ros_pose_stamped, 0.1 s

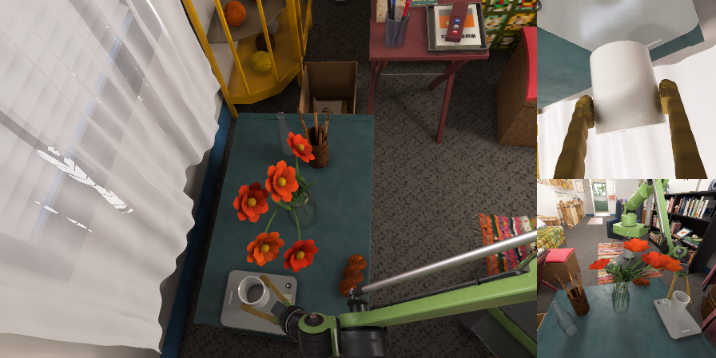R 708 736 132, 78 25 -58, -30 95 0, 75. Camera 433 669 1173, 45 -15 -88, -59 -79 -17
pose: {position: {x: 0.7082, y: 0.7363, z: 0.1323}, orientation: {x: -0.138, y: 0.877, z: 0.069, w: 0.455}}
gripper: {position: 0.0746}

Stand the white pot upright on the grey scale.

pose: {position: {x: 0.7202, y: 0.7574, z: 0.1193}, orientation: {x: -0.153, y: 0.875, z: 0.077, w: 0.454}}
gripper: {position: 0.0656}
